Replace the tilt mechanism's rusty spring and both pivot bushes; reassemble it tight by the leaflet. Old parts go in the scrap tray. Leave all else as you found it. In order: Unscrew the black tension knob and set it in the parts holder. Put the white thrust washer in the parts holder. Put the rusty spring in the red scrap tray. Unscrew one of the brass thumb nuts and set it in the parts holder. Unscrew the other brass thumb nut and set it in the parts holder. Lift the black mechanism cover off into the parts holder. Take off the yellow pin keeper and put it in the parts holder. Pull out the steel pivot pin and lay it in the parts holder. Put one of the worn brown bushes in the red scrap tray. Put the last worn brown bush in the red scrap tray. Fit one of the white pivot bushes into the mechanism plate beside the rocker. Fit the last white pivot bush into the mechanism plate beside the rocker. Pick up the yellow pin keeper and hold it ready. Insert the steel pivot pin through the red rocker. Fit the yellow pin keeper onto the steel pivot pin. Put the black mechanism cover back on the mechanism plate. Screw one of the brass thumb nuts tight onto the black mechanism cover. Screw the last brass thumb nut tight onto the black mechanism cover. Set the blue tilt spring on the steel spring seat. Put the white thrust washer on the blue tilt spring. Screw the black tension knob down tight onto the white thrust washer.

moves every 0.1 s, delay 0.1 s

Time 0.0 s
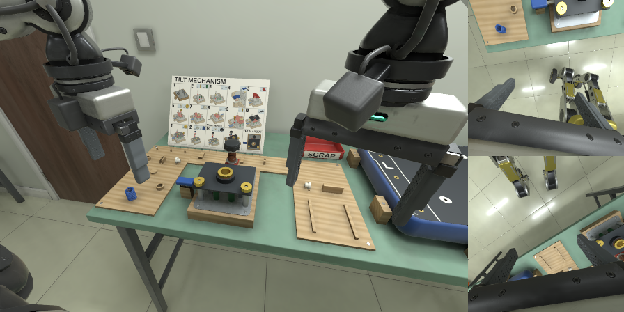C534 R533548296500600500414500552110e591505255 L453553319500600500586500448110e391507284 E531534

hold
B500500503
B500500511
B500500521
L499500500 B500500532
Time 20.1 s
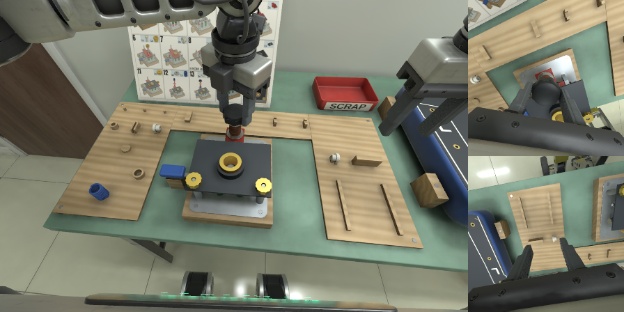C555 R568563305500600500400500502050e625521263 L501577328501600500588499453049e432524309 E502555

L500501500500444500500
L500501500500444500500
L500501500500444500500
L500501500499445500500
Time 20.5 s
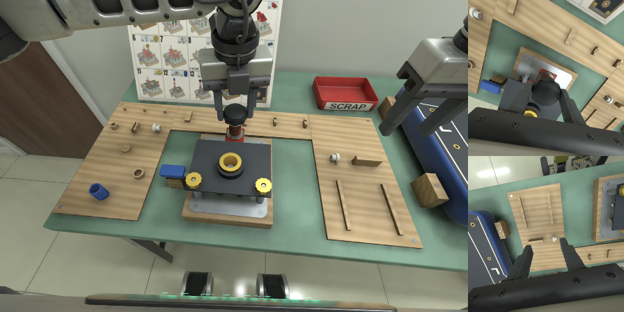C555 R568563305500600500400500502050e625521263 L501577328501600500594499533049e431523309 E502555

L500501500499445500500
L500501500499444500500
L500501500499444500500
L500501500499444500500
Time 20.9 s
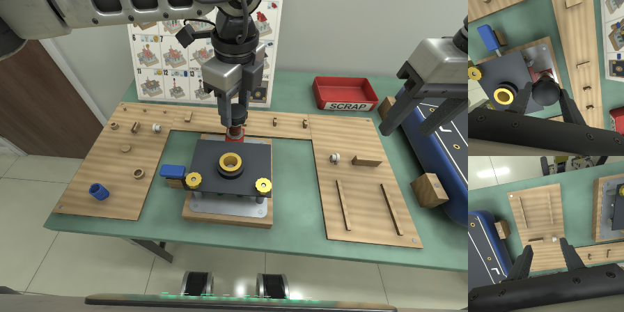C555 R568563305500600500400500502050e625521263 L501577328501600500540499592049e431522309 E502555

L501501501499444500500e500494499
L501501501499444500500
L501501501499444500500
L500501501499444500500
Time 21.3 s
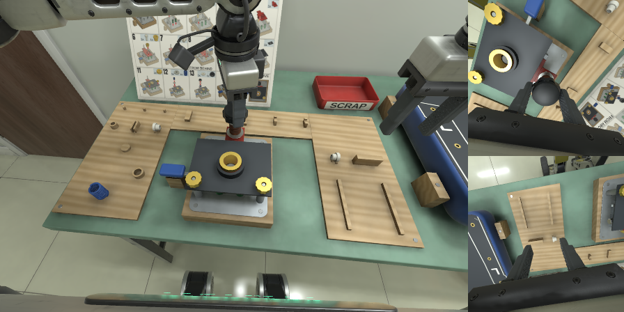C555 R568562305500600500400500502050e625521263 L501576328500600500460500592049e432519309 E502555

L500501501499444500500
L500501501499444500500
L501501501499444500500
L501501501500444500500
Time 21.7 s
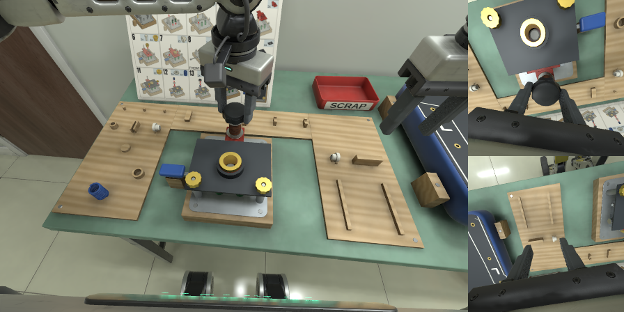C555 R568562305500600500400500502050e625521263 L501576328500600500406500533049e432518308 E502555

L500501501500445500500
L500501501500445500500
L500500501500444500500e501493499
L500500501500444500500
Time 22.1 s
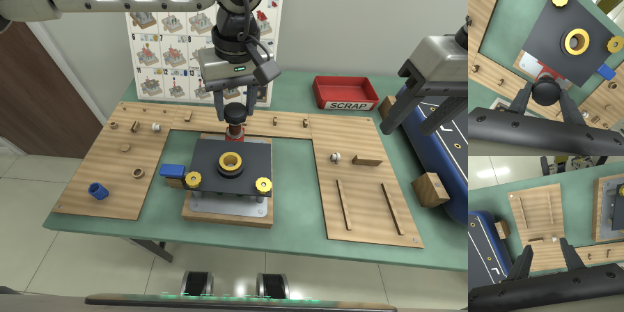C555 R568562305500600500400500502050e625521263 L501576328500600500411500454049e432516308 E502555

L500500501500444500500
L500500501500444500500
L500500501500451500500
L500501501500471500500
